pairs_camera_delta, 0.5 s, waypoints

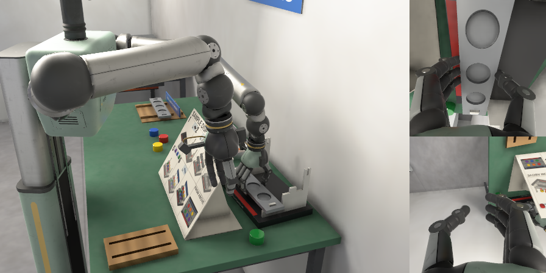R 51 110 905, 12 88 46, -28 -41 87, 29, tips 0 -24 145, 23 23 147, 0 22 147, -23 22 147. L 171 170 1359, -1 90 43, 92 -16 35, 62, tips 0 41 145, 23 -38 146, 0 -38 146, -23 -38 147. Base. Camera 1617, 1 -90 -43

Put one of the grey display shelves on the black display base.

R: position x=+0 y=+0 z=+0 rotation rx=-0.1 ry=+0.3 rz=+0.2 grip=+1 thumb thumb_x=+0 thumb_y=+0 thumb_z=+0 index index_x=+0 index_y=+0 index_z=+0 middle middle_x=+0 middle_y=+0 middle_z=+0 ring ring_x=+0 ring_y=+0 ring_z=+0 | L: position x=-1 y=+1 z=+1 rotation rx=-0.1 ry=+0.4 rz=-0.1 grip=+7 thumb thumb_x=+0 thumb_y=+5 thumb_z=+0 index index_x=+0 index_y=-5 index_z=+0 middle middle_x=+0 middle_y=-5 middle_z=+0 ring ring_x=+0 ring_y=-5 ring_z=+0 | base forward=+0 left=+0 turn_left=+0.0
